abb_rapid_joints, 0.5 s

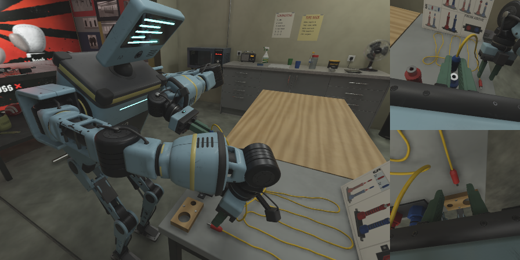R joints 121 12 -92 37 -80 107 28, 625 -191 64, -35 1 -94, -3 -100 0, 42. L joints 135 5 -97 117 34 -106 -73, 519 -42 218, 94 2 -33, 1 -100 -2, 13. Torso joints 353. Base. Camera 721 -535 497, -41 80 -45, 89 46 1
T_ROB_R: MoveAbsJ [120.8,12.1,-91.5,36.5,-79.6,107.3,27.8], vmax, fine, tool0;
T_ROB_R: g_MoveTo 41.8;
T_ROB_L: MoveAbsJ [134.8,4.6,-96.8,116.5,33.9,-105.7,-73.1], vmax, fine, tool0;
T_ROB_L: g_MoveTo 13.3;
Set_torso [352.9];
Set_base [0.0,0.0,0.0];

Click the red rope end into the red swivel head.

T_ROB_L: MoveAbsJ [134.3,3.4,-97.5,115.7,33.0,-105.9,-72.5], vmax, fine, tool0;
T_ROB_L: g_MoveTo 0.4;
Set_base [0.1,-0.2,0.0];
